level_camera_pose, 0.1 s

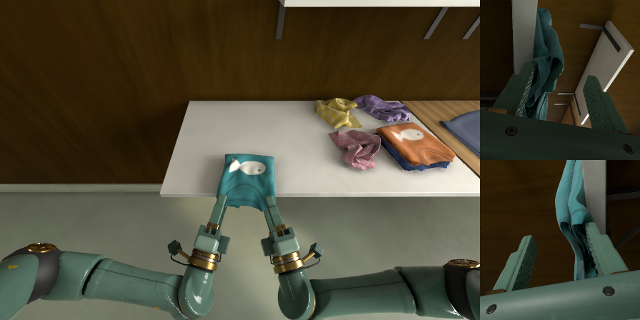R 73 449 247, -25 -21 94, 0 98 22, 55. L -46 448 252, 27 -21 94, 2 -98 -22, 55. Base. Head 0 48. Camera 1233, 0 74 67, 100 0 0
R518612312475479594500598522055 L489612313527479594502402478055 B500500500 E500500

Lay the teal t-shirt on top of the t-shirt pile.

R518612312475477594500597524054 L489612313527476593502403475055
